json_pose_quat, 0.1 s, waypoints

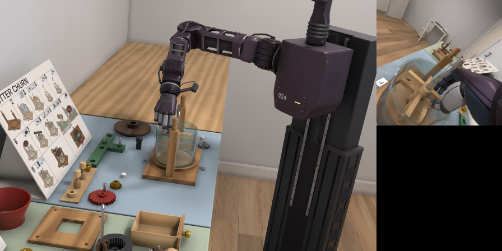R 447 -194 115, 8 7 -99, 69 72 10, 18, tips 12 24 105, 20 55 105, 5 55 105, -8 33 52, -19 33 47. Base. Camera 1297 896 710, -60 -70 -38, -78 61 10
{"arm": {"position": [0.447, -0.194, 0.115], "rotation": [0.023, 0.371, 0.927, 0.047], "gripper": 0.018, "thumb": [0.012, 0.024, 0.105], "index": [0.020, 0.055, 0.105], "middle": [0.005, 0.055, 0.105], "ring": [-0.008, 0.033, 0.052], "little": [-0.019, 0.033, 0.047]}, "base": [0.000, 0.000, 0.000]}

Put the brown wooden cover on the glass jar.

{"arm": {"position": [0.441, -0.202, 0.155], "gripper": 0.054, "thumb": [0.012, 0.006, 0.105], "index": [0.020, 0.073, 0.105], "middle": [0.005, 0.073, 0.105], "ring": [-0.009, 0.034, 0.054], "little": [-0.018, 0.033, 0.048]}, "base": [0.001, 0.000, 0.001]}
